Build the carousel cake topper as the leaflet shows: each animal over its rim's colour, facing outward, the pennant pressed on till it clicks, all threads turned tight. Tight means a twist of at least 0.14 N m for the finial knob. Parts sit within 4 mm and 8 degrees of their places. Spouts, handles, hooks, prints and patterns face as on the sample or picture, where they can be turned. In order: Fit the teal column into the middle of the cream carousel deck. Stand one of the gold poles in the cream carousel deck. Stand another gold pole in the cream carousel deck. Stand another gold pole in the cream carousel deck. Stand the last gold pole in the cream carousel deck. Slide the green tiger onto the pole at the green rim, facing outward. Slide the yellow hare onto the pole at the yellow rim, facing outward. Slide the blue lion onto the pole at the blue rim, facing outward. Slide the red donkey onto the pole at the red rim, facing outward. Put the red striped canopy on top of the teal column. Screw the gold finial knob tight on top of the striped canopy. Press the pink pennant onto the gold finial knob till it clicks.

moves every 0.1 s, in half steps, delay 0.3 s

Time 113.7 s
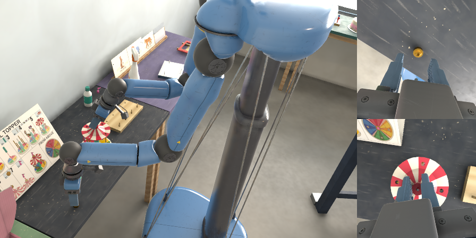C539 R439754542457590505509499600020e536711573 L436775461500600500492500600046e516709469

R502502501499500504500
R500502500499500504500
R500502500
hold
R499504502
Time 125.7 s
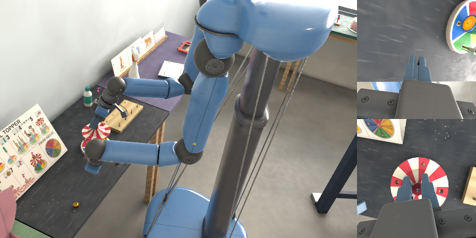C539 R438755543458591500505502600020e536711573 L450775503491587548532457584004e536711471

L527496575528516518500
L526496572523514519500
L523498567521512518500
L519498549517510512500
L511498529512506508500
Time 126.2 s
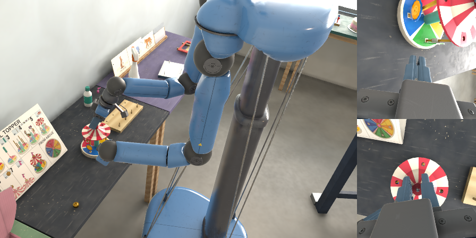C539 R438755543458591500505502600020e536711573 L458774525487571569553446565004e542711470

L506500515
hold
hold
hold
L494502506
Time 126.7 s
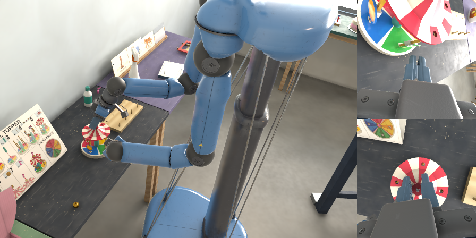C539 R438755543458591500505502600020e536711573 L461774535485561577561444556004e543711469

R500498500 L488504515
L488504517
L490504511
L494502506
L497500503
R500498500503500503500
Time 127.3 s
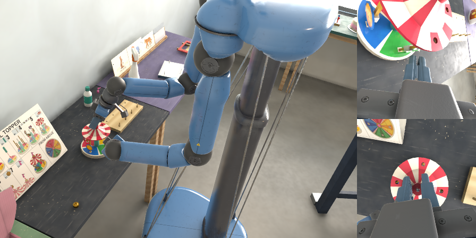C539 R438755543458591500505502600020e536711573 L459774537485561577561444556004e540711470

R500498500504500508500
R503500499504500508500
R503500499502500507500
R500500500
hold
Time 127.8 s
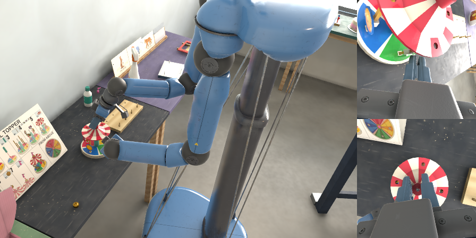C539 R438755543455589502505500600020e538711573 L458775538485562577561444556004e539711470

hold
hold
R500502500 L503498497
R500504500 L507498492
R502504501 L512496485
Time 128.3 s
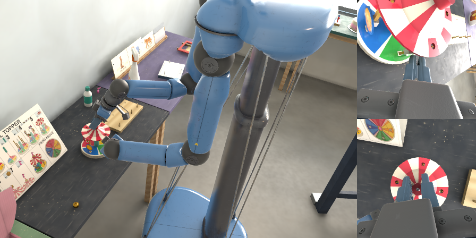C539 R438755543453588502505500600020e539711574 L458775538485562577561444556004e539711470

R502504501500500500531 L512494477
L507494468
L502496465
L500498477
hold
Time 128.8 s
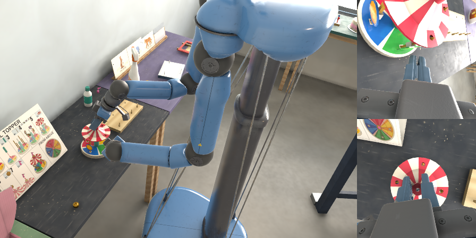C539 R438757543453588502505500600024e539711574 L461773533485562577561444556004e543711469

R500500500
hold
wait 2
R500490500 L495498490496498499540
R500478500 L491498478491496495540
R500464500 L485498459487492489540
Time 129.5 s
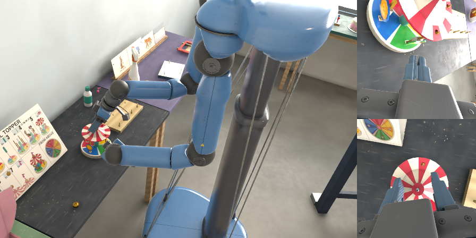C539 R438757543453588502505500600051e539711574 L461773530485562577561444556004e544711469

R503454499500498500460 L477498443481490483537
R512462502499496502460 L475498432477486481500
R526482509498492506460 L474496428475484481500
R551506518497486508500 L472496427474484483500
R569524522496480511472 L472496427474484483500
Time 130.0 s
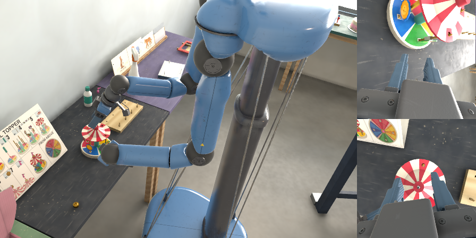C539 R439748543453588502504500600051e539711574 L457773519487572568552446566045e541711470

R578536525497478514500 L474496428474482484500
R578542525497478514500 L475496426472480484500
R574542524497480514500 L473496425474480484500
R565540520497482514500 L471498424473482486500
R548530515499486510500 L471498424472482488500
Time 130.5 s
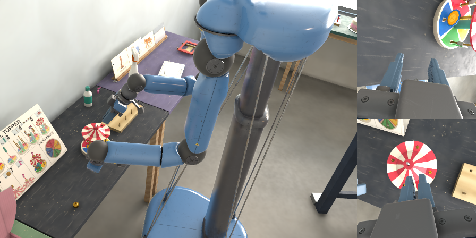C539 R455753548446583491488502599011e564710584 L450772499491588547531457585046e533711471

R528518510500492506500 L473498425472480488500
R514508503 L473500425472478488500
L472502427474478491500
R500500500 L476506430473480493500
L477508437475482493500
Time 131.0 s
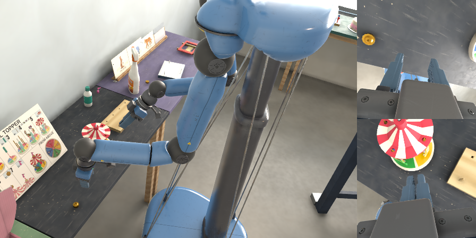C539 R469761552440578483475502597007e579705589 L442771478496597522509478597046e523710470

L483512456482488496500
L491512476490492499500
L499508491494496500500
hold
hold
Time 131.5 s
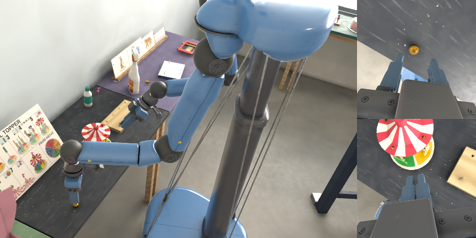C539 R469761552440578483475502597007e579705589 L436774462500600502493498600046e516709468

hold
L497516501
L497534503500502500500
L499540504
L501540503
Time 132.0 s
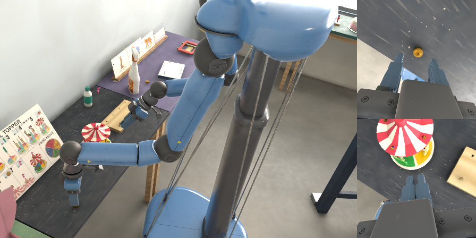C539 R469761552440578483475502597007e579705589 L436775461500600500492500600046e515709469

L501532503
L500520500500500500468
L500510500
L500504500
hold
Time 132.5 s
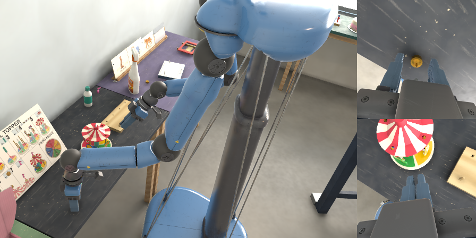C539 R469761552440578483475502597007e579705589 L436785462500600500493500600046e513708469

hold
hold
hold
hold
hold
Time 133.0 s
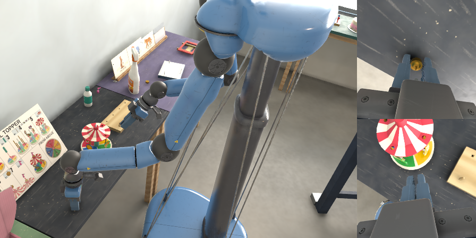C539 R469761552440578483475502597007e579705589 L436786462500600500493500600020e513708468

R494512498499496502500 L500488500500500500490
R486526497498492506500 L501474503500498500500
R479544495499488510500 L502464518500492500500
R473556493500486513500 L501458539500484500500
R475548493499488510500 L504452563500478500500
R484532497499492508500 L504450580500474500500
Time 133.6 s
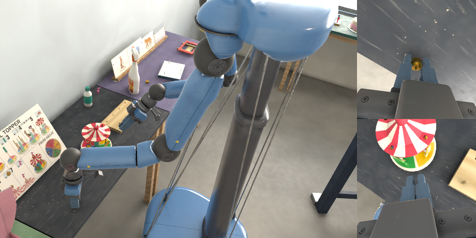C539 R466767551438575479469502595007e578706587 L436781463500600500490500599020e515708469

R494514500 L506452587500470500500
R500504500 L505454589503470499500
L505456589503472499500
L505458591500472500500
L504460592500470500500
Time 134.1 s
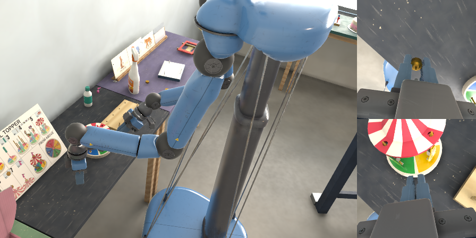C539 R462775551434571474463500593007e574707585 L437768485500600500465500594020e516709474

L504460592502470501500
L505462591502470501500
L506464591501470498500
L506464593501472498500
L504466592502472501500
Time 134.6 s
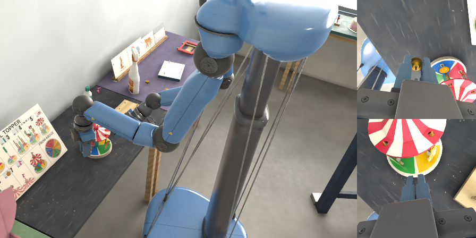C539 R462775550435571474463500593007e574707585 L438757510499600500440500580020e512707481

L505472591502472501500
L505480582500474500500
L503492558500482500500
L501504532502490501500
L502506513502494501500
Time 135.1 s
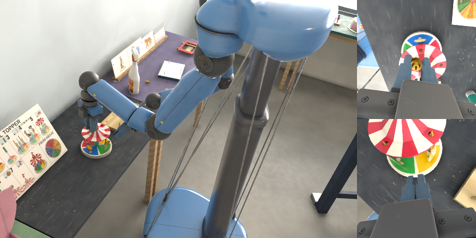C539 R462775551435571474463500593007e574707585 L440749535500600499421500562020e506703492

hold
hold
hold
R483506494 L506502508
R467514486 L511504517
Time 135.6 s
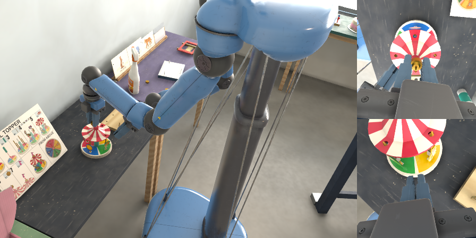C539 R462775550435571474463500593007e574707585 L440750539500600500418500557020e505702494

R461516484 L509506516
R465518486 L505510510501500498500
R475516491 L502512505
R487514495 L502514501
R496514499 L503514499
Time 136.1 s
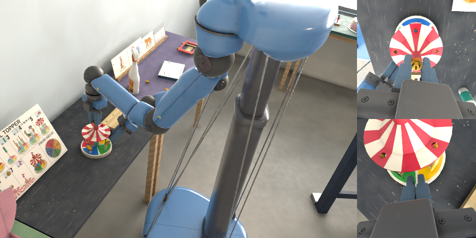C539 R455778547434571474463500593007e566710583 L442751542500600500418500558020e505702495

R501514498 L500512500
hold
L500504500
hold
hold
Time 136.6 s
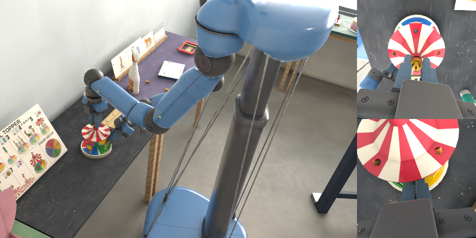C539 R453781547434571474463500593007e563710582 L442754542500600500418500557020e505702495

L500504500500546500505
L500504500500592500500
L500504500500608500500
L500504500500610500500
L500504500500610500500
L500504500500608500500
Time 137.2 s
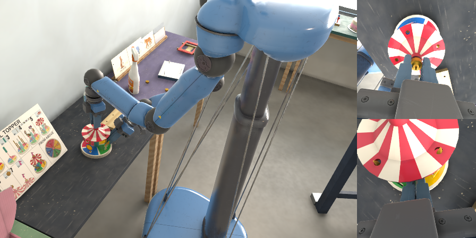C539 R453781547434571474463500593007e563710582 L442754542500600500460500591020e505702495

L500504500500608500500
L500504500500610500500
L500504500501610498500
L501504498501610498500
L501504498500610500500
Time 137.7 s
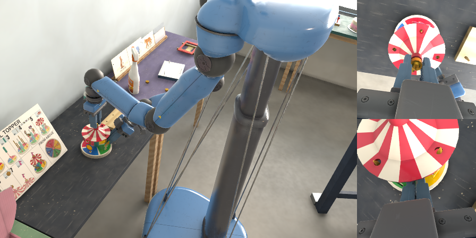C539 R453781547434571474464500593007e563710582 L442754543500600500557500582020e505702495

L501504498500610500500
L501504498500610500500
L499504497500608500500
L498504499500608500500
L498504499500610500500
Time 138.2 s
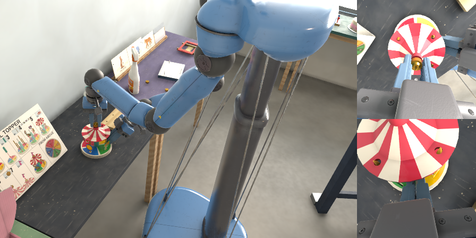C539 R453781547434571474464500593007e563710582 L442754543500600500600500493020e505702495

L498504499500610500500
L498504499500610500500
L498504499500610500500
L498504499500610500510
L498504499500610500509
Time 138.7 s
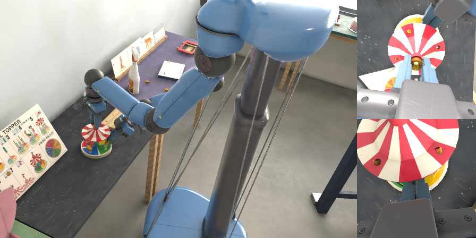C539 R453781547434571474464499593007e563710582 L442754543500600500545500411020e505702495

L498504499500602500500
L498504499500562500500
L498502499500522500500
hold
hold
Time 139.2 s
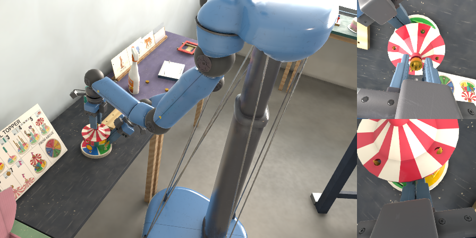C539 R453781547434571474464500593007e563710582 L442755542500600500460500408029e506702495

R502508501
hold
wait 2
L500500500500454500500
L500500500500408500500
L500500500500392500500
